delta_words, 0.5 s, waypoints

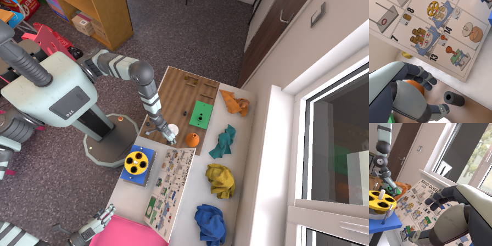R -256 823 -99, 27 75 60, 82 -51 27, 50, tips 13 8 105, 20 71 105, 5 71 105, -8 34 55. L -2 1006 260, 0 100 -1, -79 1 62, 36, tips 12 -15 104, 20 -64 105, 5 -64 105, -8 -34 56. Base. Camera 1829, 9 93 35, 100 -10 0

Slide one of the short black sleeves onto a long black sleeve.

R right 0 tipaway 0 open 1t500500500i500500500m500500500r500500500 L left 1 down 42 near 1 tipaway 0 open 1t500500501i500499500m500500500r500500500 B500500500
